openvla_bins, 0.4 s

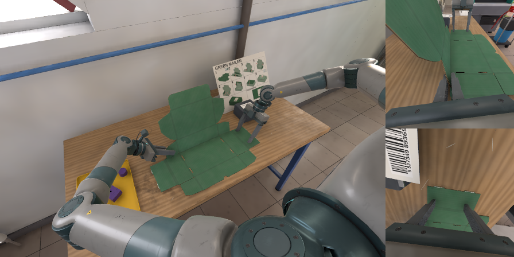R 285 36 1018, -30 80 52, 49 60 -64, 90. L -107 117 921, 70 17 69, 55 48 -68, 10. Base. Camera 762, -3 -72 -70

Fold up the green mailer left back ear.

128 128 128 128 128 128 179 134 138 122 201 100 158 0 128 128 128
